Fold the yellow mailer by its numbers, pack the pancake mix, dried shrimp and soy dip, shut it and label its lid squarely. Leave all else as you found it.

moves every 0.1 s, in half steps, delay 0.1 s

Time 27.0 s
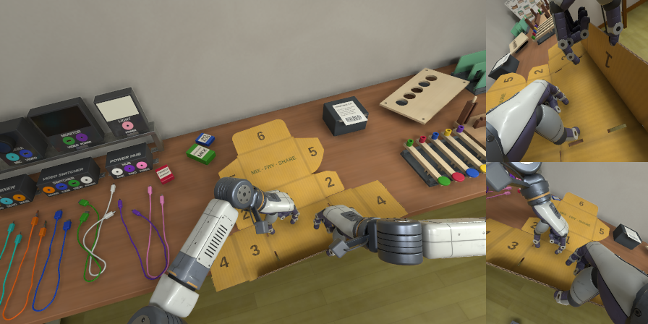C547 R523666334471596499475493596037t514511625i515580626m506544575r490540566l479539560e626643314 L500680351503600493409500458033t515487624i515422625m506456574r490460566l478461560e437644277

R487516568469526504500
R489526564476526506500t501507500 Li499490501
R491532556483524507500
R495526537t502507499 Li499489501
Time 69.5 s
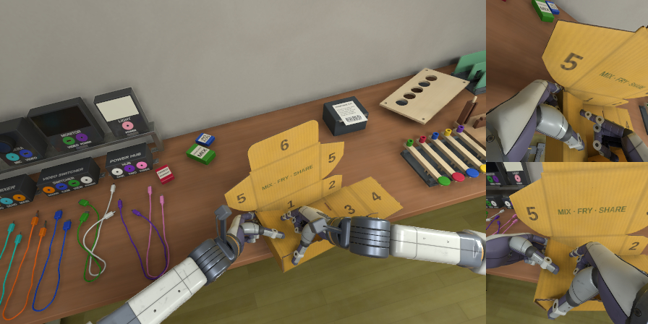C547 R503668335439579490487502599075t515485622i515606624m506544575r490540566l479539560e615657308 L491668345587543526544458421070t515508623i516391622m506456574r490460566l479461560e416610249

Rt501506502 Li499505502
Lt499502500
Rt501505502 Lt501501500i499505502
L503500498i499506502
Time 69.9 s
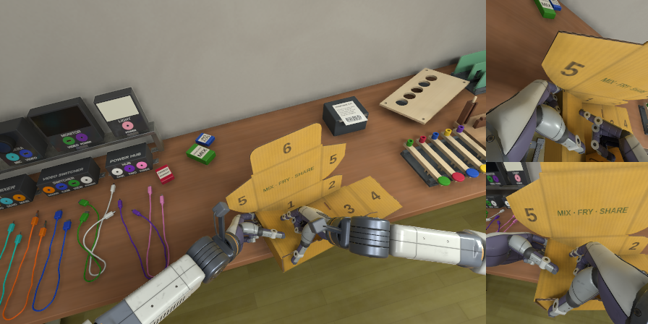C547 R503668335439579490487502599073t515486622i515606624m506544575r490540566l479539560e615656308 L491667344587542525544455422073t514512623i516392623m506456574r490460566l479461560e416609249

Rt501506502 Li498506502
R498504504496498498500t501508502 Li499506502
R497508502491492497500 Li499506502
R494510502485486495500i500499500
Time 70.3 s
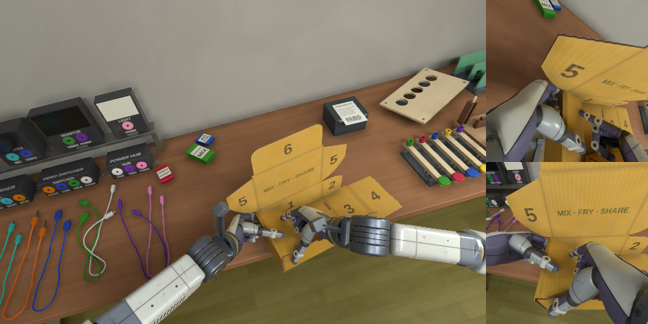C547 R503668335440579488486504599073t515487623i516606624m506544575r490540566l479539560e615656308 L491667345587542525544455422072t515512623i515393623m506456574r490460566l479461560e416609249

R493512500482482495500t501506502 Li499506502
R492512498482480495500
R491512497482478495500
R490512495482478495500 Li500506501
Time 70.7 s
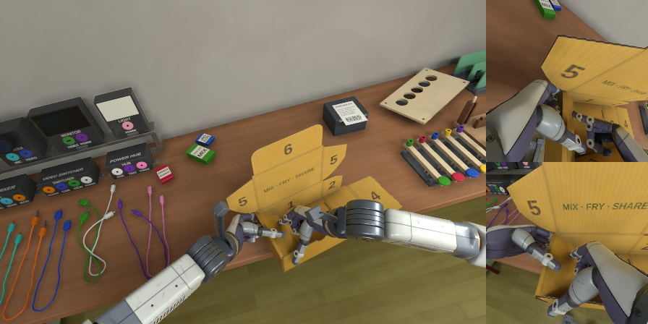C547 R501670334445578470472517595073t516486622i515605624m506544575r490540566l479539560e614653310 L491667345587542525544455422072t515512623i515394624m506456574r490460566l479461560e416609249

R490512495484476494500t500508502
R490510495487474494500t500509502 L505500497i500505501
R490508495493474497500 L506500498
R490504495500476500500t500507501i500502499 L506500498i500505501
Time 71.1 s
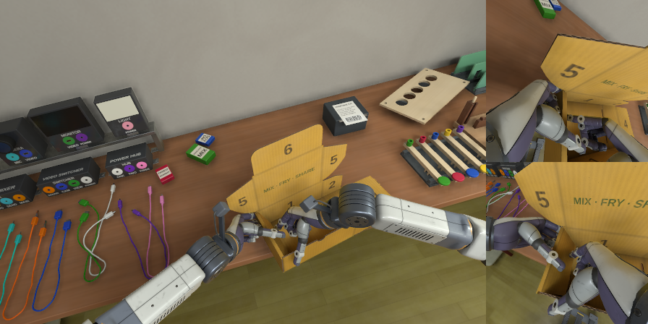C547 R500671332453576456460526588071t516488623i515604624m506544575r490540566l479539560e612651311 L491667345587542525544455422071t515512623i515397624m506456574r490460566l479461560e416609249

R492502495503478501500t499505501 Li500506502
R491502497503478501500t499503500 L508500497i500507502
R491502497502478503500i502503499 L509500499i499508502
R491502497502480503500 Li499509502
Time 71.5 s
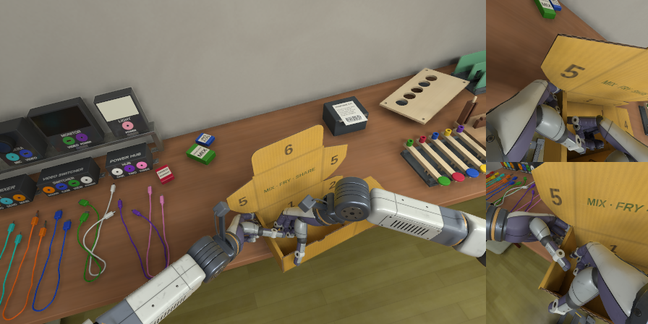C547 R499671331460577450447525581068t517491623i513604624m506544575r490540566l479539560e609650312 L491667345587542525544455422070t515512623i515398624m506457573r490460566l479461560e416609250

R494502494501486502500t498502501 Li500509502
Ri504503499 Li500510502
Rt497504501i506503499 Lm500500502
hold
Rt496505501i507503499 Li500509502
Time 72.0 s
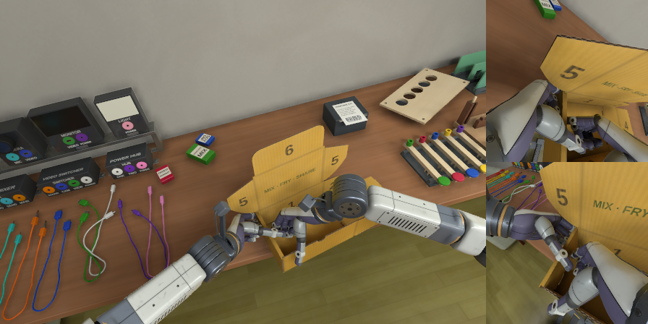C547 R499671331462577449443524579071t517488623i512605623m506544575r490540566l479539560e609649312 L491667345587542525544455423069t515512623i515400625m506457573r490460566l479461560e416609250

hold
Rt496503500i508503499
R494502499t496503500 Lm500499502
Rt495503500i508504499
hold
Ri509505498 Lm500499503
hold
Ri509506498
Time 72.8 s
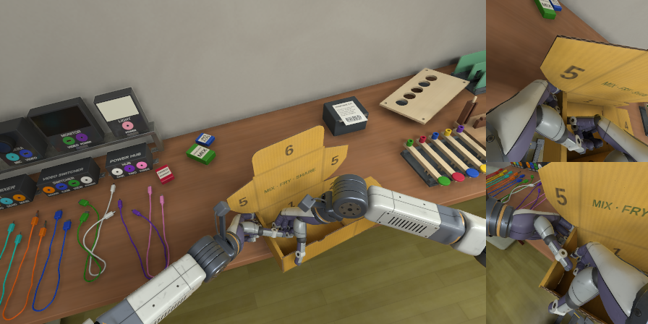C547 R499671331462577449444525579069t516490623i514605624m506544575r490540566l479539560e609649312 L491667345587542525544455423069t515512623i515400625m506457574r490460566l479461560e416609250

Rt495502500
Ri509507497
Rt494502500
Ri510507497
Lm499499503
Ri510508497
hold
hold
Ri510509496
hold
Ri510509496 Lm500499504
Rt494502500i510509496 Lm501499504
hold
hold
Ri510510496
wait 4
Ri511510496 Lm499499503
Rt495502500
hold
Li501509502
Rt496502500i511509496
hold
Ri511508496 Li500509502
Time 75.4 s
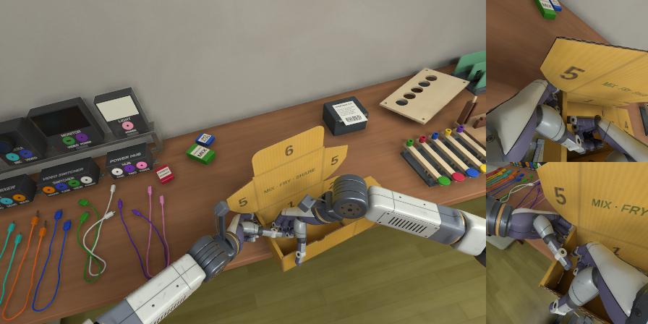C547 R499671331462577449444525579070t515491623i515607623m506544575r490540566l479539560e609649312 L491667345587542525544455423069t515512623i516399625m506457574r490460566l479461560e416609250

Ri510508496
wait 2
R489500509501500504500 L508500509499510498500m501499503e504496514
R484500520501508504500 L507500522499516498500e509496525
R481500526502512503500e489496505 L505502533500520500500
R481500526502512503500i510508496 L505502533500520500500i499510502
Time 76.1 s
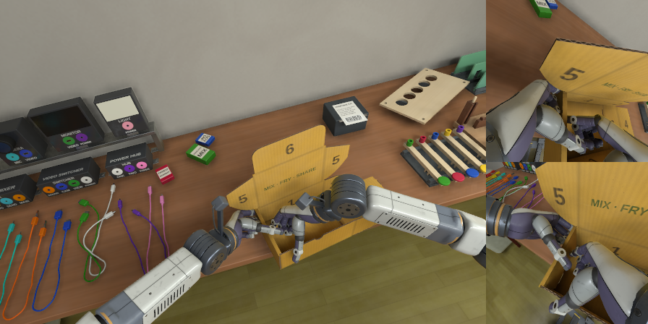C547 R498671333459577451449525582070t515491623i516607623m506544575r490540566l479539560e608649312 L491667348588542520540454420069t515512623i516399625m507456574r490460566l479461560e417608252

R480500528502512503500 L505500533501522497500
R481502526501512504500 L505502530501522497500
R481500526501512504500t497502500 L506500532501522497500
R480500525502512503500i509508497 L509502528502520499500m499500502
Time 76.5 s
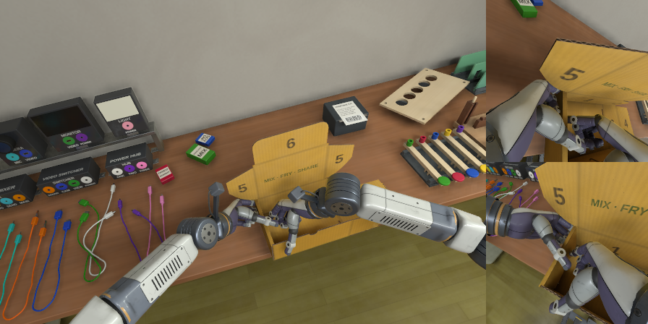C547 R495671339453577457460525588070t515491623i516607623m506544575r490540566l479539560e606648313 L490667354590542508529455416069t515512623i516399625m507456575r490460566l479461560e419611258

R485500517502506503500 L510504515507514500500
L511508498516508502500
Ri508507497 L512510490521502503500
Rt497501500i508506497 L513512487524502504500
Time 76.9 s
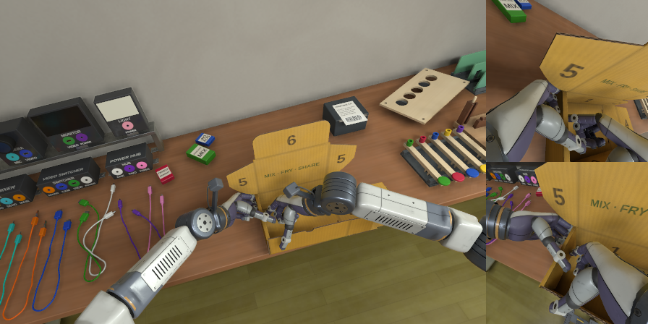C547 R494671342451577460466525591070t515491623i516609623m506544575r490540566l479539560e604648313 L489668358590543505523461411069t515512623i515400625m506457574r490460566l479461560e420616260

Rt498501500i508505498 L513516487524502504500t499500500
L511520488521502503500
L511518488514502503500t492499500
R494502499502498503500i507506497 L512518490
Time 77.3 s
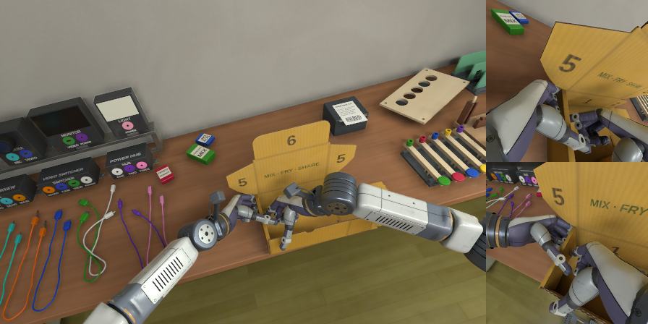C547 R494671342450577460465525591070t515491622i516608623m506544575r490540566l479539560e604648313 L489668357589544511524475406070t525514622i514401625m506457574r490460566l479461560e419619257

R504500495505506504500t498502500i507506497 Lt488497501i501507502
R513496494508516502500i506506497 Lt487497501i502507502
R520486494512520500500i505505497 Lt485496501
R522474500518520495500t499501500i504504498 Lt484494501m500499501
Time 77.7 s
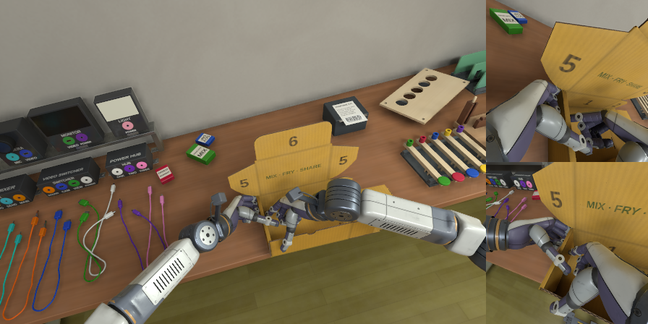C547 R495670341447578467473521594070t514492622i521609623m506544575r490540566l479539560e606649313 L490669357589544511524475406072t525517621i515403626m506457575r490460566l479461560e419619257

R519458507523514487500t501498501i496499500 Lt482492502
R510446512527508480500t502496501i493497501e485446522 Lt481492502i501504501
R494440516526504474500e463430524 Lt479492501
R480442518522500471500i497500500e447424521 Lt478490501i501503500
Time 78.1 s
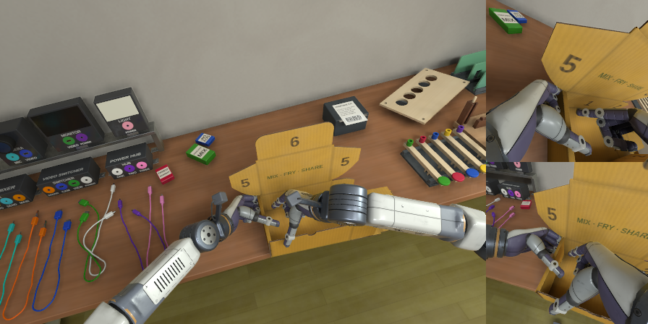C547 R499662343453587485483508598071t514489623i517606624m506544575r490540566l479539560e606644315 L491669357589544510524475406072t524517622i516404626m506456575r490460566l479461560e419619257

R483462514513500480500 Lt476488501i500503500
Lt475489500i500502500m500500499
R499500503501500497500 Lt476489500
Lt476490500m500501500
